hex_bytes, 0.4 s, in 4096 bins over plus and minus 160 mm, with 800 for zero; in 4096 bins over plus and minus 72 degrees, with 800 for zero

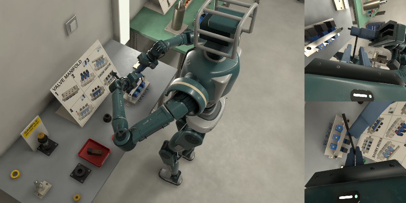R -1 1237 1008, -55 82 -16, -80 -58 -17, 5. L 6 1216 950, 53 48 70, 55 -82 15, 24. Base. Camera 1419, 6 84 54, 100 -7 0

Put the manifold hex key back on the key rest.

800800800800800800FFF7FF8018D8800800800FC6800800800
